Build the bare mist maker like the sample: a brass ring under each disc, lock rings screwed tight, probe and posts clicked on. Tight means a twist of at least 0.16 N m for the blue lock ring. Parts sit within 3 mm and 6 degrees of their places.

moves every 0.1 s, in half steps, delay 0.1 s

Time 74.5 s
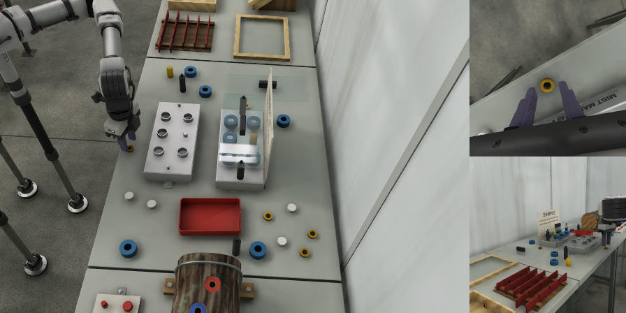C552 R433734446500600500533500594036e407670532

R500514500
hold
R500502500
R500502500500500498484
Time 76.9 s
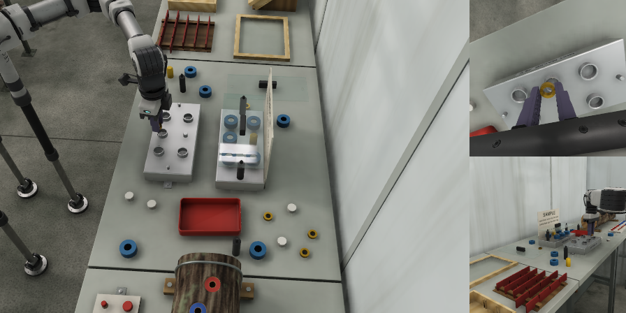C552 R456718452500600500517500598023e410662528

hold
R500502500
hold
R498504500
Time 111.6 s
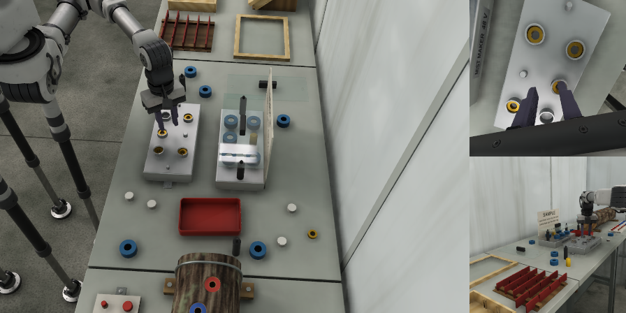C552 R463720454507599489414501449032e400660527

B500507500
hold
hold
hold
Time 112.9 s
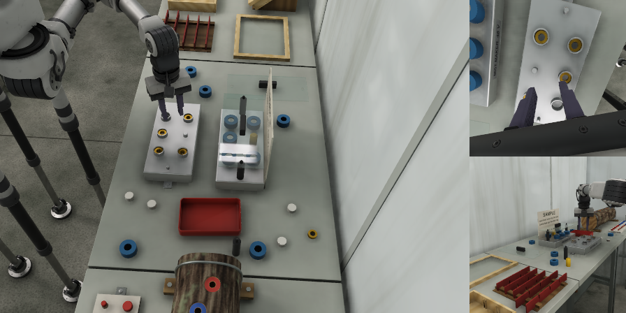C552 R467708454505599490407501463036e408654529

R570478427507544502500
R573492422506548500500
R574500424504550499500
R574502424504552499500
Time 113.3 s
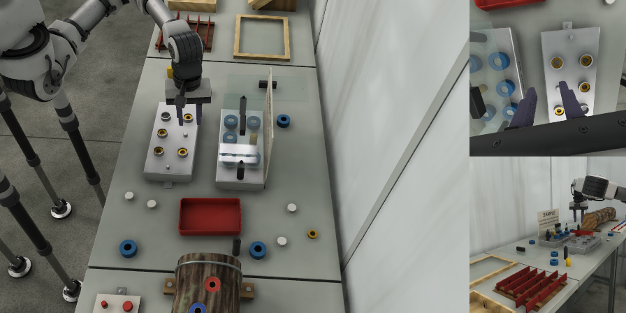C552 R482702438501600493400500494036e434649518

R574502424506554499500
R574500424506554499500
R575500423505556497500
R575500423505556495500
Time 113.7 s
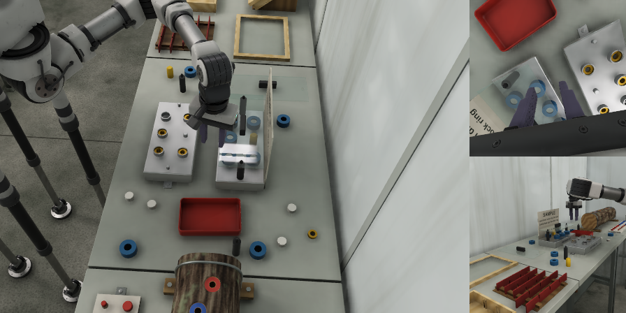C552 R498702422499600497406500534036e454650501

R576502425505556495500
R576502425505556495500
R576504425505556495500
R578506427503556495500
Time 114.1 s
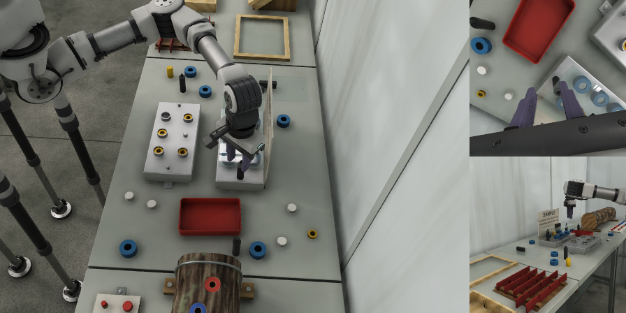C552 R514702405501600501428500570036e468650481

R582516432502556493500
R585528437502554493500
R586542447500550494500
R586554458500548492500
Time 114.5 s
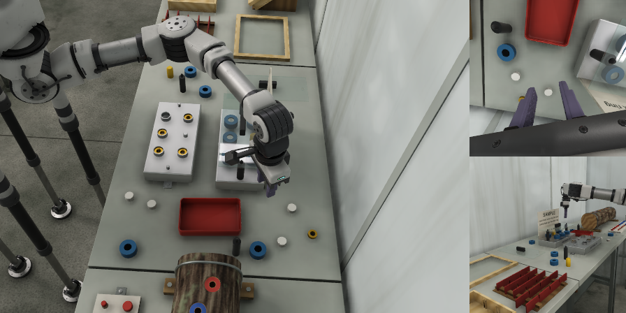C552 R531706390505600502463500593036e476653460

R584562466500546492500
R580568474500544494500
R577570478500538494500
R574566481500532494500
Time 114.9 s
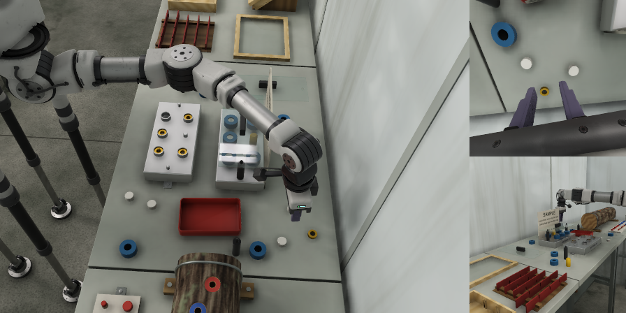C552 R549718381509600500497500600036e478661443

R559552487499524494500
R539536492499516496500
R522518498
hold
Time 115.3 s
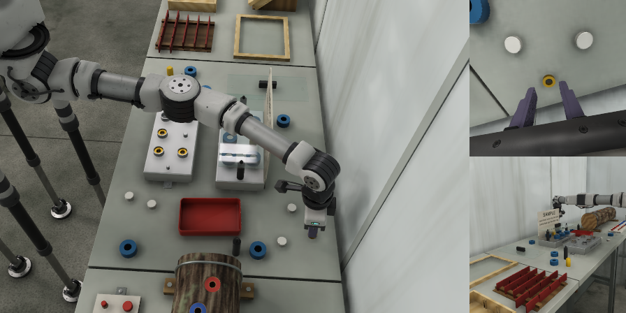C552 R561730378511599498516500599036e477668425

R503500503500500498500
hold
hold
R500520500
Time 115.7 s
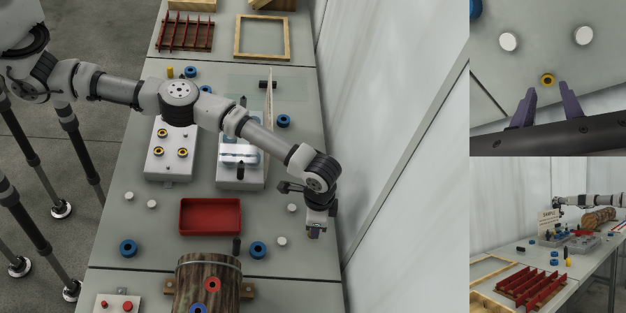C552 R562730378512599498517500599036e477669424

R500538502
R500538502
R502526501
R502514500
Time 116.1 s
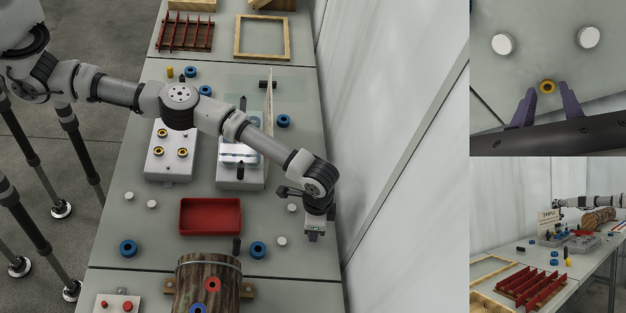C552 R562736378512599498517500599036e476672424

R500508500
hold
hold
R500500500500500500484
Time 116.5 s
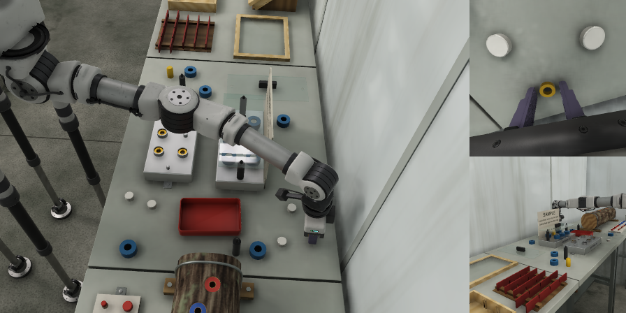C552 R562738378512599498517500599036e476673423

hold
hold
hold
hold
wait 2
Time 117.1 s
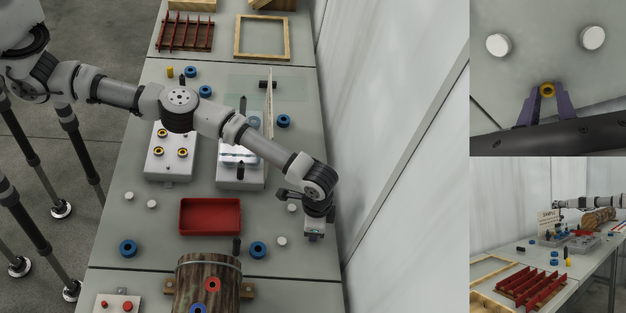C552 R562738378512599498517500599023e476673423

R500500500500500500496
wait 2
R498482500500498500500
R496458501500494500500
R491430506500486500500
R482412511500480500500
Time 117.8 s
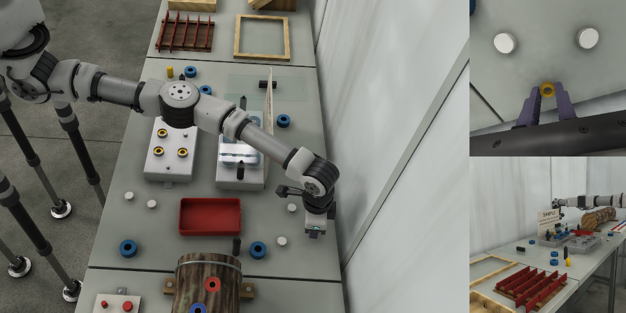C552 R561732378512599498514500599023e477671425

R466406521500476500500
R452408529500472502500
R439416538500468502500
R430424542500466502500
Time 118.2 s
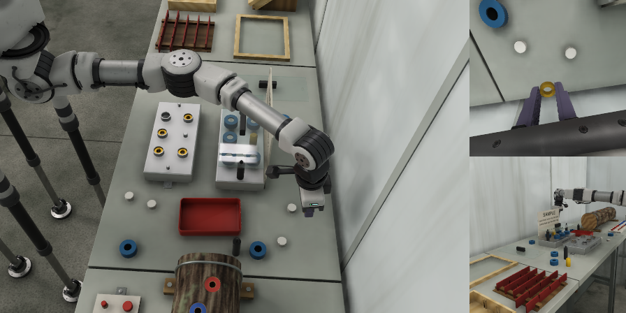C552 R553712383513599501494500600023e478659439

R425434548499466502500
R422442551499464502500
R418456558500462502500
R415472565500460502500
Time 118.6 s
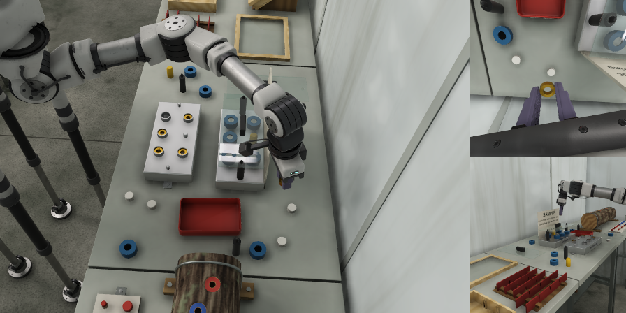C552 R537698394512599504468500595023e475650459

R415490571500460502500e466490593
R416506575499460502500
R420520576499458502500
R423526577500458502500
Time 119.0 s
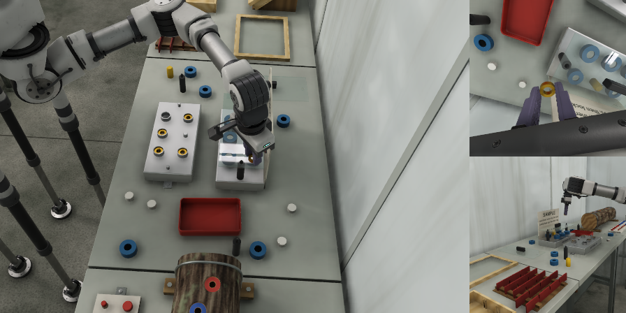C552 R519697409511599507442501581023e468646479

R423530577500458502500
R422530575499458502500
R422530575499460502500
R423530577500460502500
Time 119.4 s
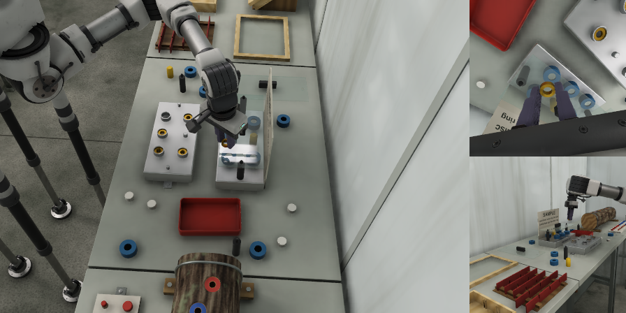C552 R502703426508599510420501559023e457646497

R423530577500460502500
R424528575500462502500
R424528575500464500500
R422528575500466500500
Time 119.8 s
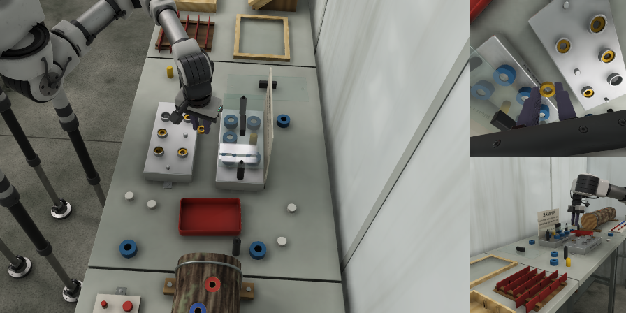C552 R485709443505599512406500534023e442647512

R422528575499468502500e403518558
R424528575499470502500e399522550
R426528572500472502500
R430526567502476500500
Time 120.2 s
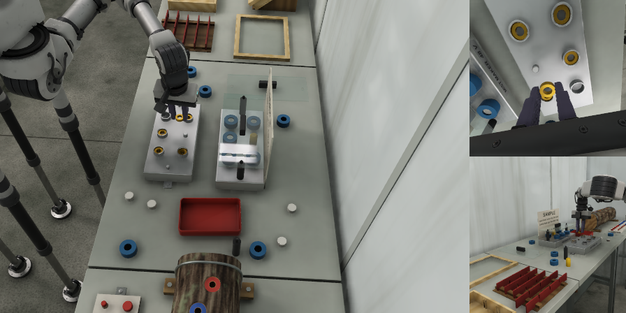C552 R469715459501599512401500511023e420651525

R445520553500482500500
R464512536500490500500
R482506519500496502500
hold
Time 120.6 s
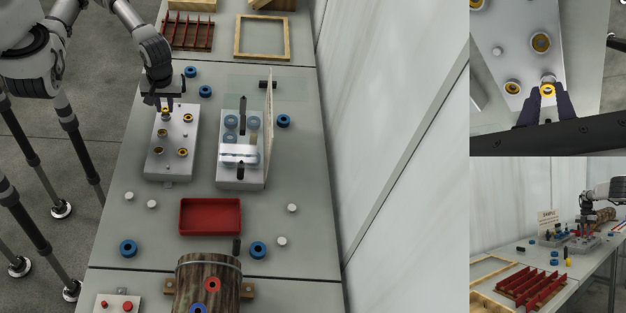C552 R458719469501599512400501499023e401652530

hold
hold
R502514501501500498500
R503528503
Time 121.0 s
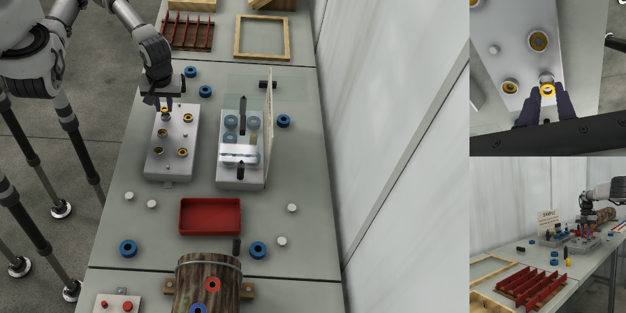C552 R458720469500599512400500499023e401652531

R502526501
R500516500
R500508500
R500504500
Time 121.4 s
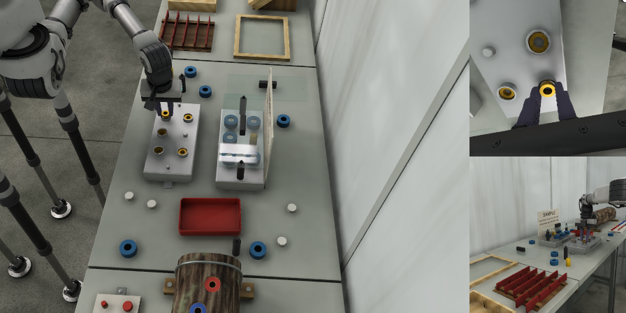C552 R458724470501599513400501499023e401655531

R500504500
R500502500500500500510
R500500500500500500509
hold
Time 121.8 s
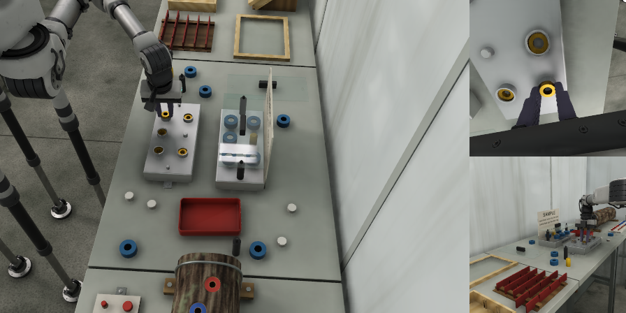C552 R458725470501599513400501499023e401655531

hold
hold
hold
hold
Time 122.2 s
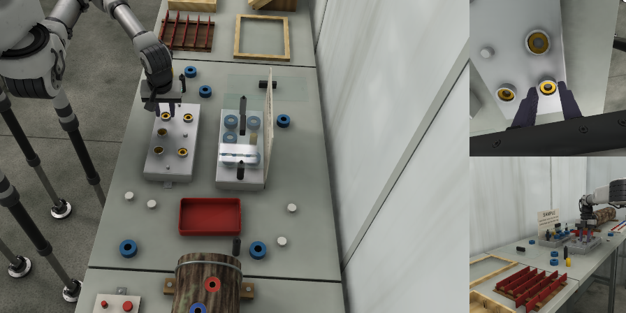C552 R458725470501599513400501499032e401655531

hold
R503488495
R506476484500500500504
R516474459502500500500
R527478435
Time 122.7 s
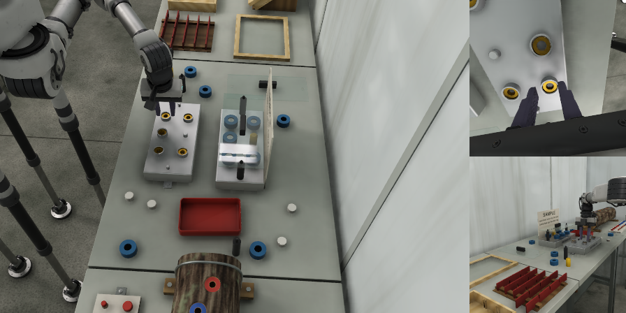C552 R459722467501599513400501499032e403654530

R535482417504500501500
R535486409
R527492402504500499500
R514496400504500499500
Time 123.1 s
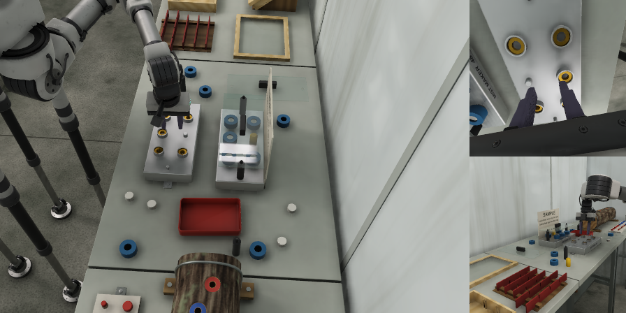C552 R466718449501599516400501499036e426650523

R496504402506500500500
R478510406e593502421
R458518414504500499500e580508426
R441524422504500499500
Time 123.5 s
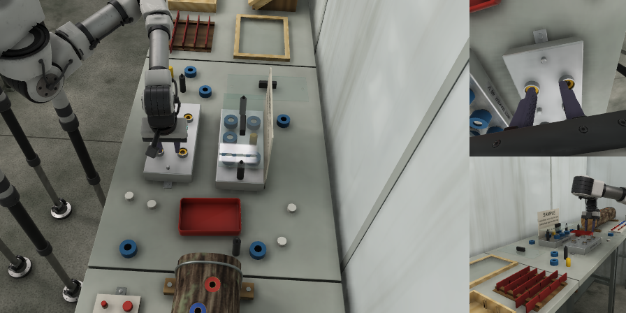C552 R464719428500598519400501499036e449648506

R434526428504500501500
R431528431504500501500
R430526435
R436524442502500501500
